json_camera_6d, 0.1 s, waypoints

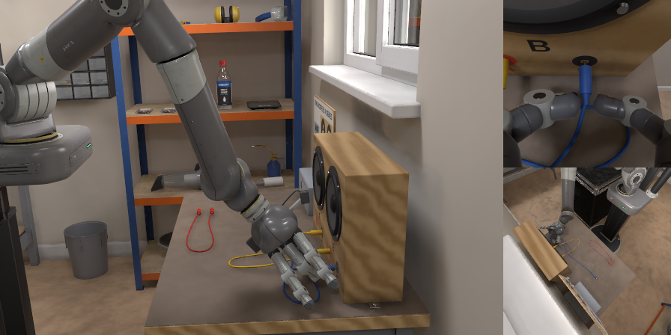R 140 219 1058, 70 71 10, -4 18 -98, 12, tips 0 -19 158, 30 125 157, 0 17 160, -30 125 156. Camera 537, -3 -96 -26
{"arm": {"position": [0.140, 0.219, 1.058], "rotation": [0.712, -0.685, -0.156, -0.040, 0.182, -0.982], "gripper": 0.012, "thumb": [0.000, -0.019, 0.158], "index": [0.030, 0.125, 0.157], "middle": [0.000, 0.017, 0.160], "ring": [-0.030, 0.125, 0.156]}}

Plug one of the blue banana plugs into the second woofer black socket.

{"arm": {"position": [0.140, 0.219, 1.057], "rotation": [0.714, -0.683, -0.151, -0.035, 0.181, -0.983], "gripper": 0.010, "thumb": [0.000, -0.017, 0.158], "index": [0.030, 0.126, 0.156], "middle": [0.000, 0.015, 0.160], "ring": [-0.030, 0.125, 0.156]}}
